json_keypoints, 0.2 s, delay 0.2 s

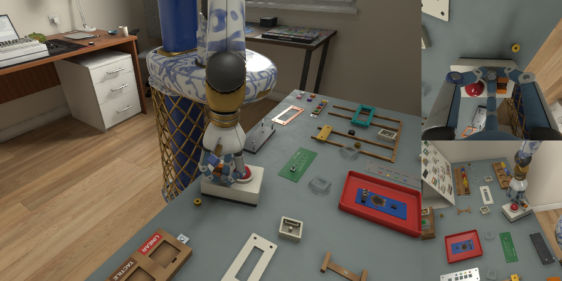R 365 -246 70, -1 0 -100, -100 -10 1, 20, tips 0 -17 146, 15 10 146, -16 9 147. Base. Camera 709 -554 480, -65 52 -56, 63 78 -2
{"arm": {"points": [365.8, -246.6, 190.2, 384.6, -244.3, 70.0, 344.6, -248.3, 70.4], "thumb": [0.0, -17.5, 146.0], "index": [15.2, 9.9, 146.1], "middle": [-16.3, 8.9, 146.5]}, "base": [0.0, 0.0, 0.000]}

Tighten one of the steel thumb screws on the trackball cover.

{"arm": {"points": [365.7, -246.8, 192.2, 374.6, -228.5, 72.2, 354.8, -265.2, 72.3], "thumb": [0.0, -19.1, 147.0], "index": [15.3, 9.9, 146.1], "middle": [-16.0, 9.1, 146.4]}, "base": [-0.1, -0.1, 0.000]}
